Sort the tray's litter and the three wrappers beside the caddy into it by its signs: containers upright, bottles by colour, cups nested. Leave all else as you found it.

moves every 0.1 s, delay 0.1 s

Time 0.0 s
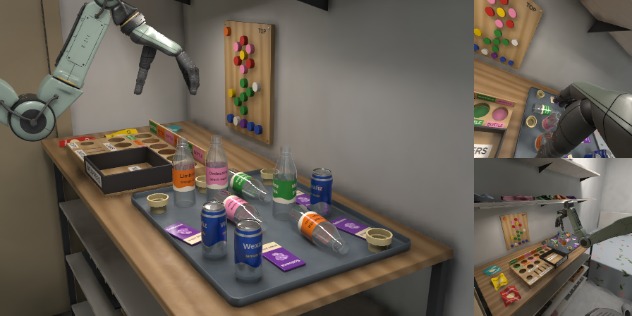C518 R456558574500600500599500512115t519487648i527625649m505626650r484626645e380569544

hold
R499503492500501500500
R497507481500503499500
R494511469500504498500
R492515459500505498500
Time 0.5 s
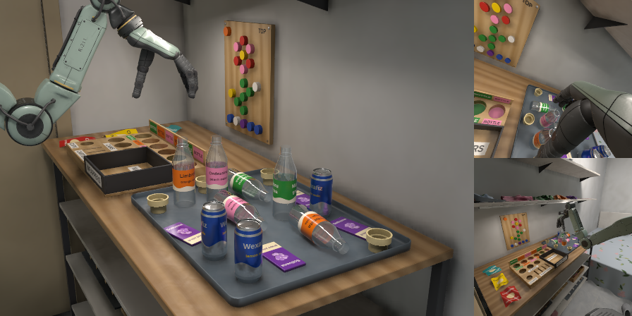C518 R454561567502600500600498508115t519487648i527625649m505626650r484626645e378574540

R491517454500506499500
R490517453500506499500
R490516453499506499500
R489515453499507500500
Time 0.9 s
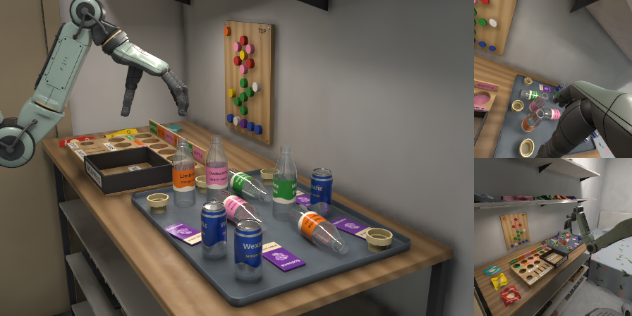C518 R450569543504600500600496498115t519487648i527625649m505626650r484626645e371583528

R489515453499507501500
R488515453499507501500
R488514454499507501500
R488514454499507500500
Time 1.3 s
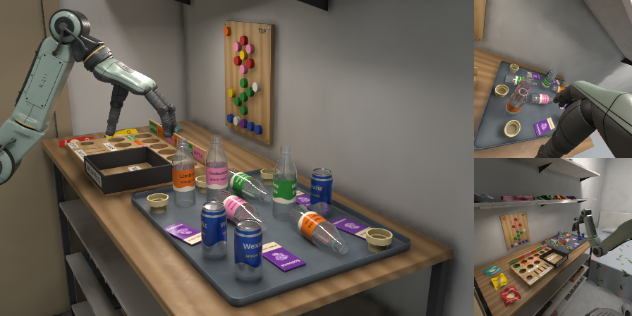C518 R445575525503600499599496488115t519487648i527625649m505626650r484626645e364589518

R489514453499507500500
R489514453498506501500
R488514454498506501500
R488515454499507500500
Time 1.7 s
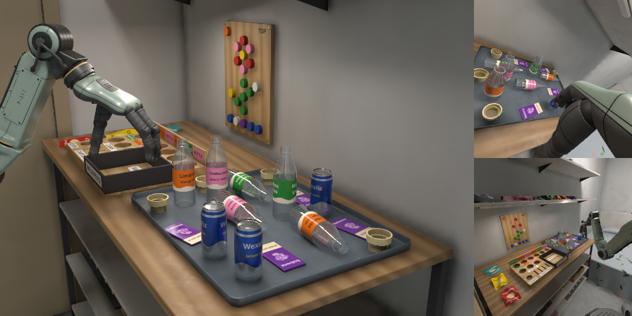C518 R439582501503600497597496477115t519487648i527625649m505626650r484626645e357594509

R488514453499507500500
R488514453499507501500
R489514454499507500500
R489515454499507500500
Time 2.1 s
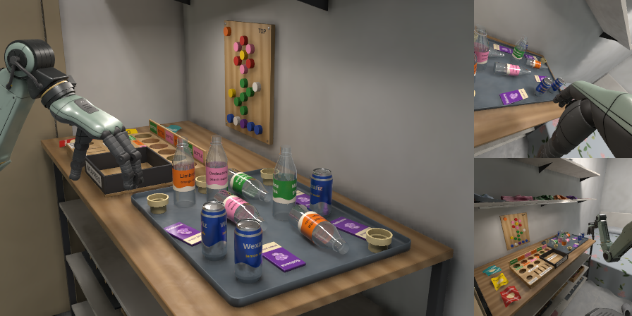C518 R435587483503600497595497468115t519487648i527625649m505626650r484626645e349597502

R488515454499507500500
R488514455499507500500
R490511462498506500500
R492509471498504500500
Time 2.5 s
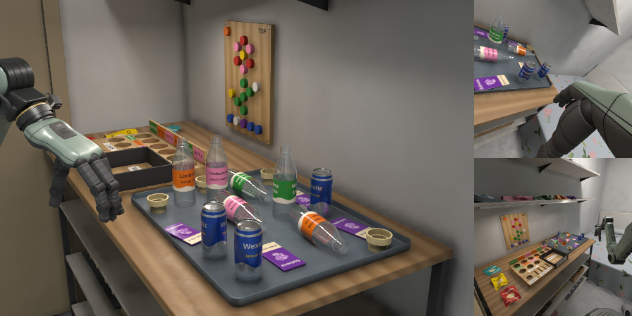C518 R429594462502600495591496458115t519487648i527625649m505626650r484626645e344599497

R495506483499502500500
R498502494
hold
hold
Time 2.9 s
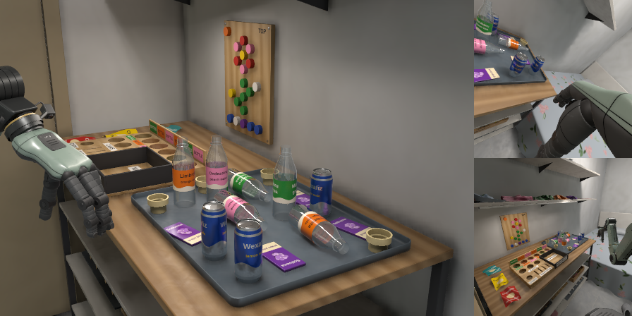C518 R428595459502600495590496457115t519487648i527625649m505626650r484626645e342599496

hold
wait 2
Ri501500500m501500500r500488501
Ri502500500m502500500r500451492
Ri503500500m502500500r501430465
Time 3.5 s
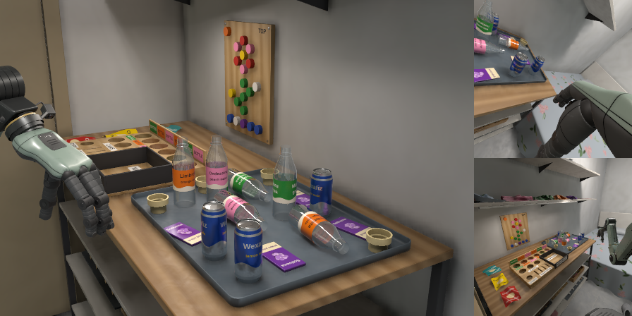C518 R428595459502600495590496458115t519487648i528625649m506626650r484608646e342599496

Rm502500500r503439438
Rr502471444
hold
hold
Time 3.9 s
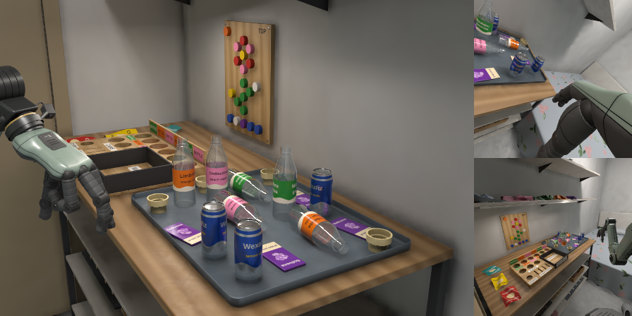C518 R428595459502600495590496457115t519487647i530625649m508626650r486548582e342599496

hold
Rr500500499 B500500503
B499500509
B499500518
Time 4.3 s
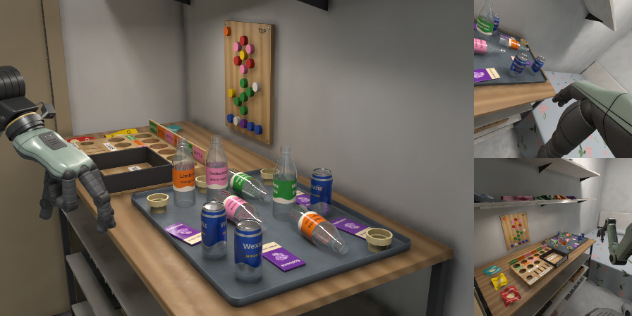C518 R429595460502600495591496459115t519487647i530625649m508626650r487549580e342599497

B498500528
B498500536
R500500501 B497500543
B497500549
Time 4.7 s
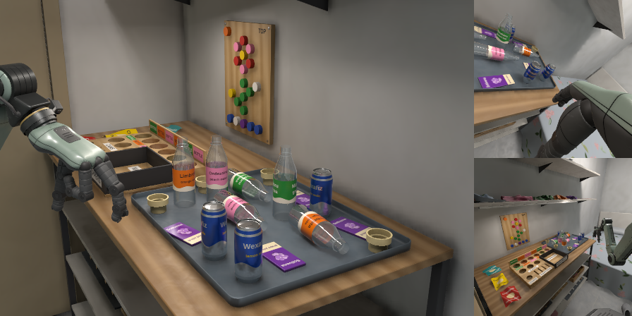C518 R432595475503600495595496468115t519487647i530625649m508626650r487549580e342599502

B497500555
R500499501 B496500559
B496500562
B496500564
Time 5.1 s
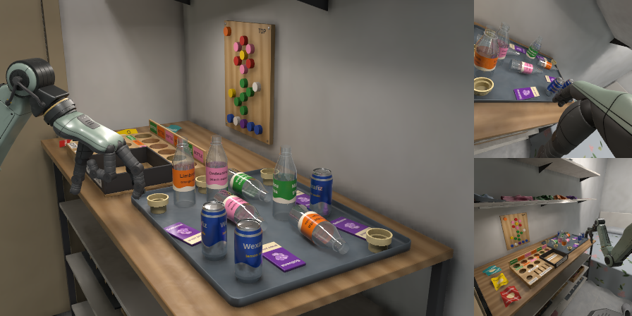C518 R434595501503600496599496486115t519487647i530625649m508626650r487549580e341599511

B496500564
B496500563
B496500561
B496500557
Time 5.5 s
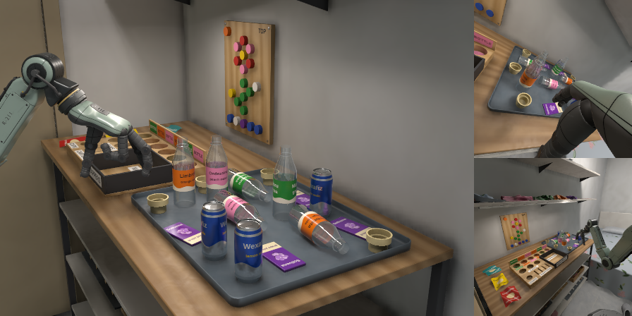C518 R431595530504600496600496505115t519487647i530625649m508626650r487549580e338599521

B497500553
B497500547
B497500540
R500500499 B498500532
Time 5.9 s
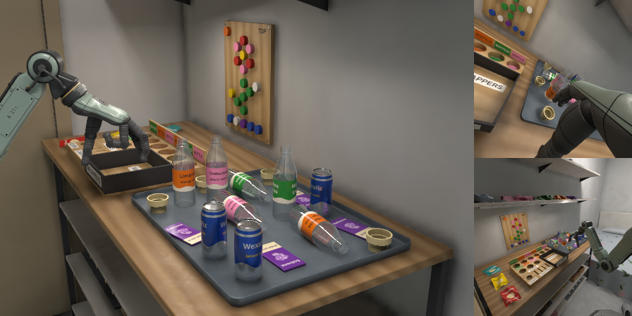C518 R425595550505600497598496520115t519487647i530625649m508626650r487549580e334599528

B499500524
B499500515
R501501499 B500500507
B505500506
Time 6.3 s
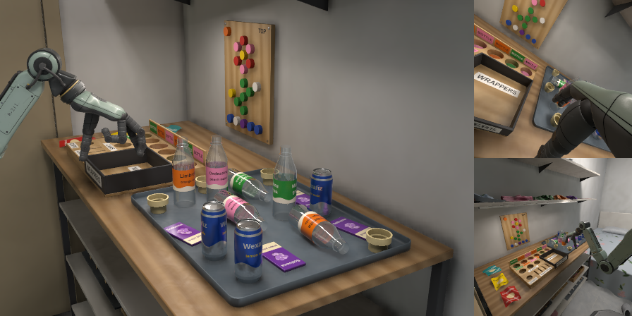C518 R423595557505600497597496525115t519487647i530625649m508626650r487549580e333599530

B515500512
B526500522
R502501504 B536501531
R501501503 B545501538
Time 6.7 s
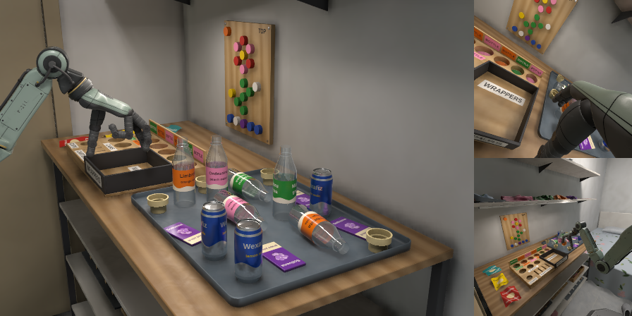C518 R427595578505600498594496533115t519487647i530625649m508626650r487549580e338599541

B551502542
R500500501 B555502547
B556502548
B554502546
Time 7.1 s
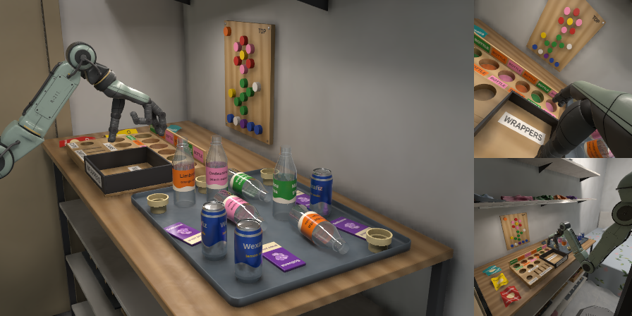C518 R431595611505600498589496544115t519487647i530625649m508626650r487549580e348599567

R499500500 B550502543
B544502538
B536501531
B526501521
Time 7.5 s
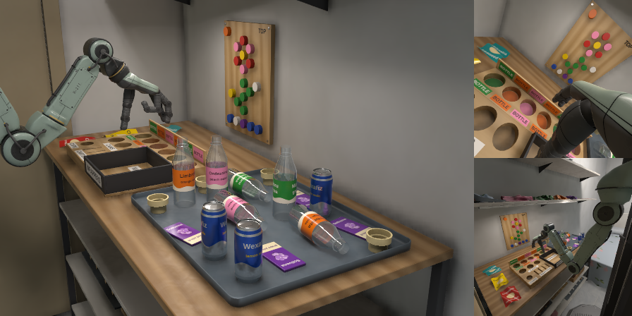C518 R430595644506600499584496555115t519487647i530625649m508626650r487549580e353599589

R500499498 B515501513
R500499497
hold
hold
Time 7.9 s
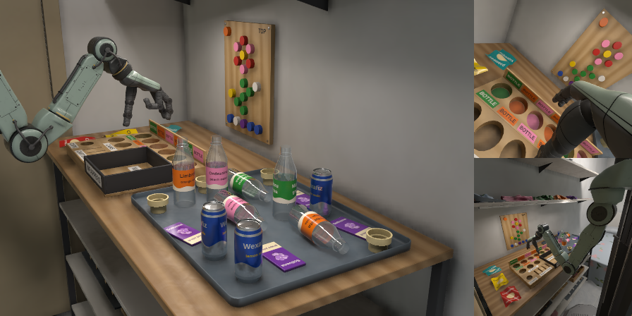C518 R429595649506600499582496557115t519487647i530625649m508626650r487549580e354599593

hold
hold
R500501513500499501500t500503501i500495501m500497500 B500500500
R500500526500497501500t500506501i500491501m500494500
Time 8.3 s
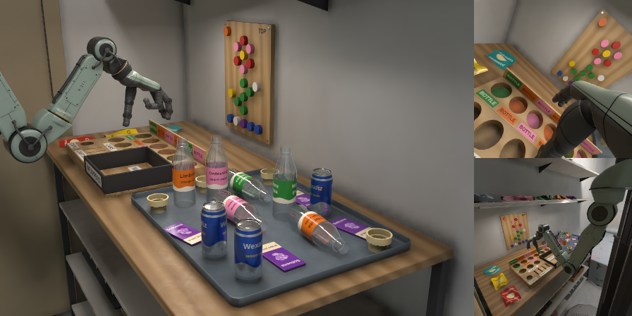C518 R429595651505600499582496557115t520487648i530624649m508625650r487549580e354599594

R501501538499496501500t500509501i500489500m500491500
R501502546499496501500t500510500i500490500m500490500
R500502550500495501500t500510500i500490500m500489500
R500502550500495502500t500511500i500490500m500489500
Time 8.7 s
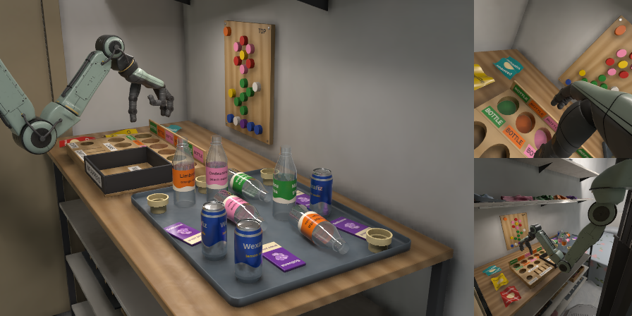C518 R429596670503600498578499563093t520499649i530610650m508613650r487549580e359594604

R501502549500495502500t500511500i500489500m500489500
R501502549501495501500t500511500i500489500m500489500
R501503550501495500500t500511500i501489500m500489500
R501504550501495501500t500511500i500495500m500489500
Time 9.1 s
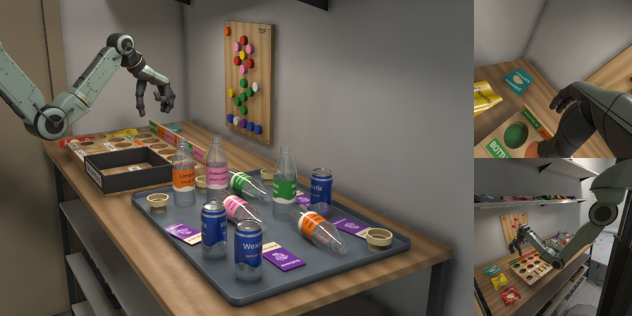C518 R429597695500600497572502569062t520514649i531594650m508598650r487549580e363587616

R501506549501495501500t500509500i500495500m500495500
R502508548501495500500t500502500m500495500
R502512548501495500500t500502500
R503516547501496500500t500505499i500497499m500496499r500500499
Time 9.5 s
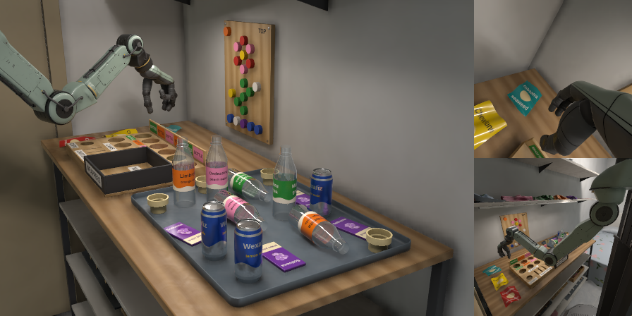C518 R430602717499600496567503574052t520520649i530591650m508591650r487549580e366578628

R503521545502496500500t499500500i500499500m500499500r500499500
R502524542502496499500t500502500i500499500m500498500r500499500
R501525537502497499500t500499500i500501500m500501500r500500501
R501524533503497499500
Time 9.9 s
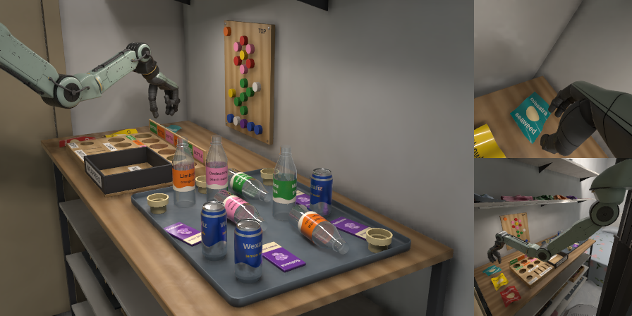C518 R431611733499600497563503577049t519522649i530590650m508590650r487548580e369568638

R500522527
R500519520502499499500
R501513512
R500506505
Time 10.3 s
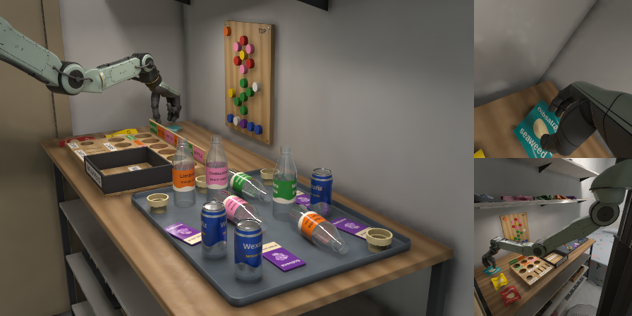C518 R431619742500600499561501579050t519522648i530591650m508591649r487548580e370561644

hold
hold
R500501500501500500500
R498504502
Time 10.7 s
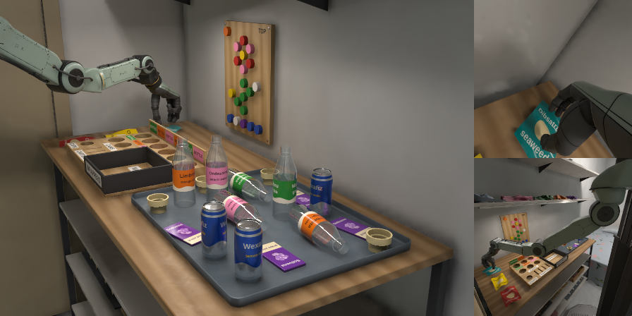C518 R431620742500600500561500579050t519522648i530591650m508591649r487548580e370561643

R497507504501500500500
R497510503
R498513501t500501500i500499500m500499500
R500513500t500505500i500496500m500496500
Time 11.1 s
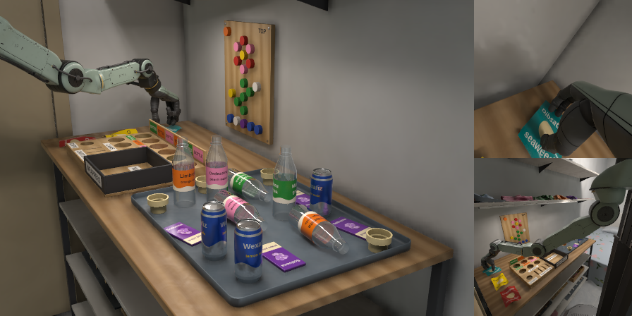C518 R430624744500600500561500579050t519522648i530590650m508591649r487548580e369561644

R500511500
R500506500i500496500m500496500
Rt500504500i500496500m500496500
Ri500496500m500496500
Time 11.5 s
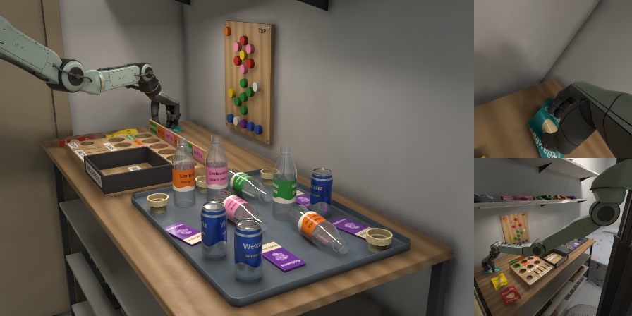C518 R430626744500600501561500579042t519525648i530585650m508586649r487548580e369560644

Rt500504500i500496500m500496500
Ri500496500m500496500
Rt500505500i500496500m500496500
Rt500505500i500496500m500496500
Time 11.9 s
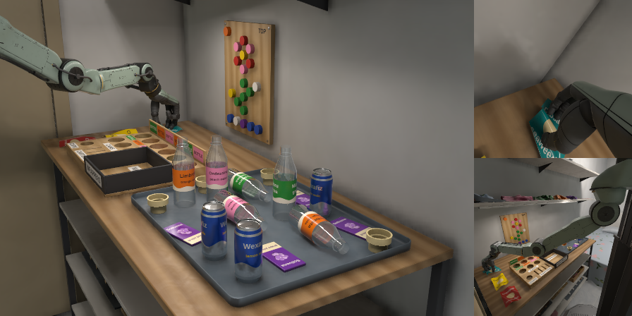C518 R429626744500600500561500579036t519526649i530580650m508581649r487548580e369560644

Rt500506500i500496500m500496500
Rt501507500i500496501m500496501
Ri500496500m500496500
Rt501508499i500495500m500495500
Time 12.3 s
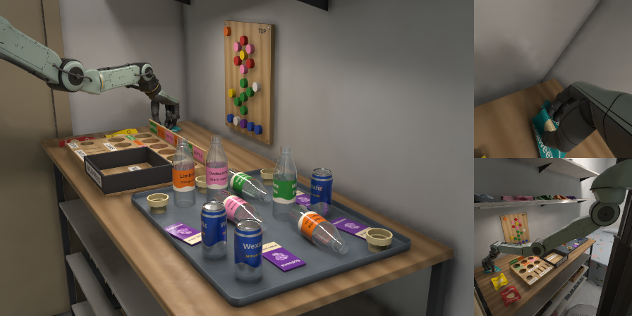C518 R429626744500600500561500579028t519529649i530576650m508576650r487548580e370560644

Rt500508500i500494500m500495500
Rm500495500
Rt500507500i500494500m500495500
Rt500509499i500494500m500495500
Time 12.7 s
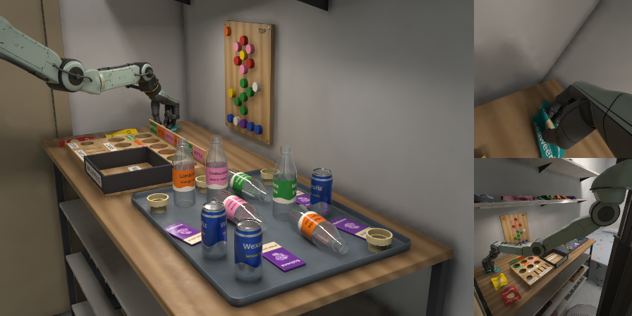C518 R429626744500600500561500579017t519533650i531569650m508569650r487548580e370560644

Rt500509499i500494500m500495500
Rt500509499i500494500m500495500
Rt500509499i500493499m500495500
Rt500508499i500493499m500495500
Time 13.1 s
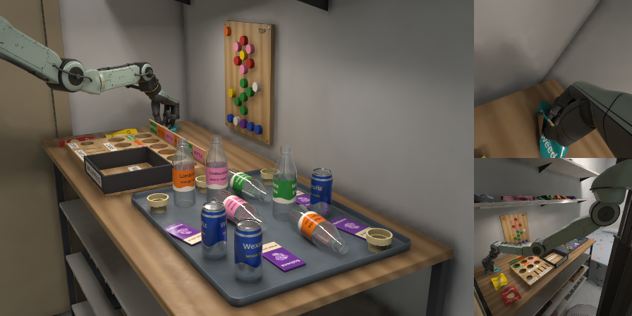C518 R429626744500600500561500579003t519540649i531561650m508563650r487548580e369560644

Rt501508499m500495500
Rt501508499m500495499
R501502499t501508499m500497499
R500496499t501509499
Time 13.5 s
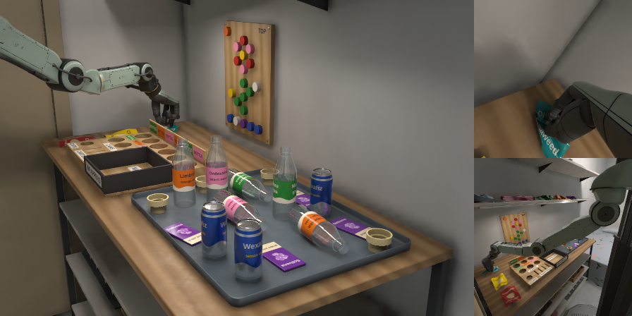C518 R430626743500600500561500579000t519543650i531559650m508560650r487548580e369560644

R500489500t501506498i499497499m500498499r500500499
R500480500t501512496i498494498m500494497r500500497
R497475495t502517494i497491497m499491496r500500496
R493474488t502518494
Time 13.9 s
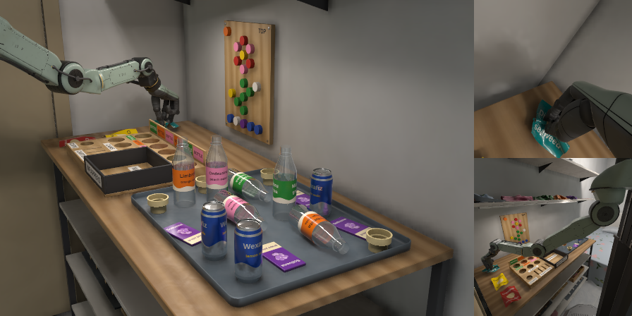C518 R429618743500600501561499579000t519545649i531559650m508559650r487548578e368563643

R489474484r500500496
R486475480
R483476475r500500497
R482478471498500501500r500501497
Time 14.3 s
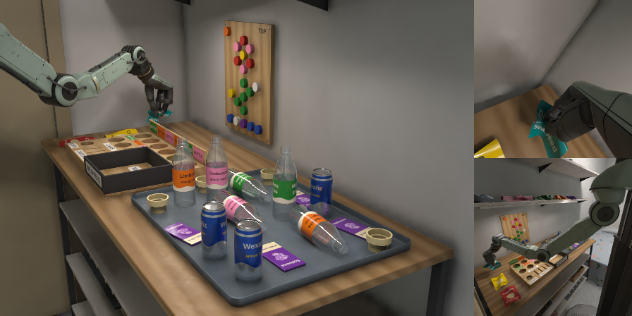C518 R422606732500600501562499579000t519545649i531558650m508559650r487548573e364573636

R480478468r500501497
R477479465498500501500r500501497
R475480460498499502500r500501497
R474481457r500501497
